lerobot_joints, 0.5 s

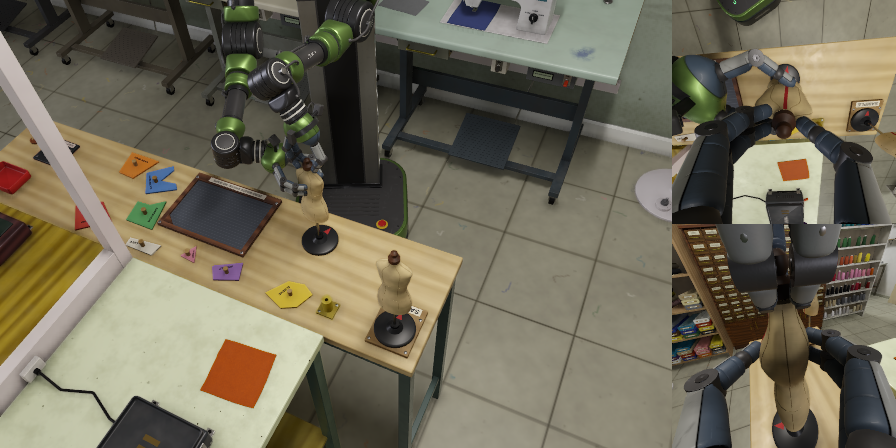R joints 2 26 54 82 -94 -4, 688 -25 240, 60 78 -17, 79 -61 0, 43, tips 0 -31 145, 12 29 147, -12 29 146. L joints -28 49 56 -40 -98 -104, 693 -24 307, -1 -1 -100, 55 84 -1, 26, tips 0 22 145, 12 -21 146, -12 -21 147. Torso joints 816. Base. Camera 1709 183 1338, -62 -10 -78, -5 100 -8
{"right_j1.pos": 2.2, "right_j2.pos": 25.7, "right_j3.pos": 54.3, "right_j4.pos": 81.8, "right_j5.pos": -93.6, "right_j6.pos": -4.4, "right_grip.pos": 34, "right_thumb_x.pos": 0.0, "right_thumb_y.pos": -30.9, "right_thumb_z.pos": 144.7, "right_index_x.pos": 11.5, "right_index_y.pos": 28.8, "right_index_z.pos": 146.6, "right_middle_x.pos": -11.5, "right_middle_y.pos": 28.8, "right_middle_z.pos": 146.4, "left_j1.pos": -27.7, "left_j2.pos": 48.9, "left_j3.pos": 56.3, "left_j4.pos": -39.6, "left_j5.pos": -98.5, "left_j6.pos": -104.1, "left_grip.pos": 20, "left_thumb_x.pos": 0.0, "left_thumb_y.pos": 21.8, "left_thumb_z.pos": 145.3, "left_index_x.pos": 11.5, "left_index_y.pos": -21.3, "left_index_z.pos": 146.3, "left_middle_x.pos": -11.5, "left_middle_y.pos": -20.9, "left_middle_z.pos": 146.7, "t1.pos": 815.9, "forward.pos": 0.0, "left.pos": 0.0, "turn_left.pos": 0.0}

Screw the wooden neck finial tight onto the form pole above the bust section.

{"right_j1.pos": 2.2, "right_j2.pos": 24.9, "right_j3.pos": 55.4, "right_j4.pos": 82.0, "right_j5.pos": -92.8, "right_j6.pos": -3.9, "right_grip.pos": 22, "right_thumb_x.pos": 0.0, "right_thumb_y.pos": 3.2, "right_thumb_z.pos": 131.6, "right_index_x.pos": 11.5, "right_index_y.pos": 1.3, "right_index_z.pos": 137.2, "right_middle_x.pos": -11.5, "right_middle_y.pos": 2.4, "right_middle_z.pos": 138.0, "left_j1.pos": -27.7, "left_j2.pos": 46.7, "left_j3.pos": 60.7, "left_j4.pos": -38.5, "left_j5.pos": -94.5, "left_j6.pos": -112.2, "left_grip.pos": 0, "left_thumb_x.pos": 0.0, "left_thumb_y.pos": 3.4, "left_thumb_z.pos": 138.6, "left_index_x.pos": 11.5, "left_index_y.pos": -7.2, "left_index_z.pos": 141.9, "left_middle_x.pos": -11.5, "left_middle_y.pos": -5.8, "left_middle_z.pos": 142.1, "t1.pos": 815.8, "forward.pos": -0.1, "left.pos": -0.1, "turn_left.pos": 0.0}
